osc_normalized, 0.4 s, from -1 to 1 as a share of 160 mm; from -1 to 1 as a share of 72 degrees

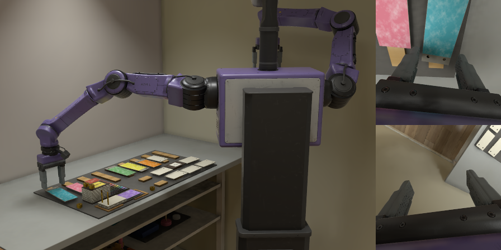R 483 -75 461, 0 0 -100, 0 100 0, 94. L 208 797 46, 0 0 -100, -69 72 0, 64. Base. Camera -1448 280 678, 97 -1 -24, -1 -100 -1

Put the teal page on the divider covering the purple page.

[0.000, 0.000, 0.000, 0.000, 0.000, 0.000, -1.00, 0.010, -0.003, -0.109, -0.001, 0.001, -0.008, -0.36, 0.000, 0.000, 0.000]
